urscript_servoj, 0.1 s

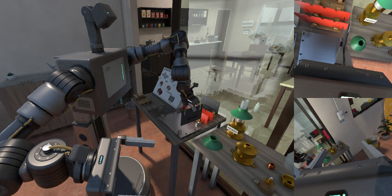R joints -33 58 54 140 -40 -10 -82, 444 -432 358, 93 32 -17, 28 -94 -21, 110. L joints 109 4 -125 103 -74 -7 49, 558 157 174, 34 32 -88, 67 -74 0, 3. Torso joints 749. Base. Camera 505 -621 634, -28 85 -45, 96 29 -4
servoj([-0.5743, 1.0072, 0.9388, 2.4403, -0.6906, -0.1806, -1.4266]) # right
rq_move(0) # right
servoj([1.8980, 0.0617, -2.1830, 1.7972, -1.2962, -0.1257, 0.8473]) # left
rq_move(249) # left
set_torso([0.749])
set_base([0.000, 0.000, 0.0000])

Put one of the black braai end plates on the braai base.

servoj([-0.5753, 1.0066, 0.9421, 2.4414, -0.6917, -0.1790, -1.4252]) # right
servoj([1.8841, 0.0356, -2.1804, 1.7884, -1.3140, -0.1106, 0.9104]) # left
rq_move(255) # left
set_base([0.000, 0.000, -0.0003])
